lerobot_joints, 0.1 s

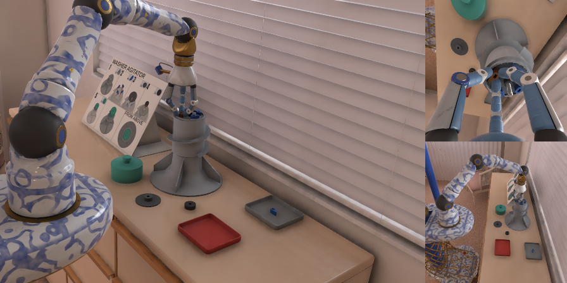R joints -42 44 -35 72 25 71 16, 577 213 243, 0 0 -100, 99 -15 0, 13, tips 0 -16 147, 12 7 146, -13 8 147. Torso joints 534. Base. Camera -245 -929 741, 59 71 -39, 78 -62 7
{"j1.pos": -42.3, "j2.pos": 44.4, "j3.pos": -35.1, "j4.pos": 71.6, "j5.pos": 25.2, "j6.pos": 71.4, "j7.pos": 15.5, "grip.pos": 9, "thumb_x.pos": 0.0, "thumb_y.pos": -15.9, "thumb_z.pos": 147.1, "index_x.pos": 11.6, "index_y.pos": 6.8, "index_z.pos": 146.4, "middle_x.pos": -12.7, "middle_y.pos": 7.5, "middle_z.pos": 146.6, "t1.pos": 534.0, "forward.pos": 0.0, "left.pos": 0.0, "turn_left.pos": 0.0}

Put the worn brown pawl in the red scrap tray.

{"j1.pos": -42.3, "j2.pos": 44.3, "j3.pos": -35.1, "j4.pos": 71.7, "j5.pos": 25.1, "j6.pos": 71.4, "j7.pos": 15.5, "grip.pos": 0, "thumb_x.pos": 0.0, "thumb_y.pos": -5.0, "thumb_z.pos": 142.2, "index_x.pos": 1.2, "index_y.pos": 1.2, "index_z.pos": 140.0, "middle_x.pos": -1.3, "middle_y.pos": 0.8, "middle_z.pos": 140.1, "t1.pos": 533.9, "forward.pos": 0.1, "left.pos": 0.0, "turn_left.pos": 0.0}
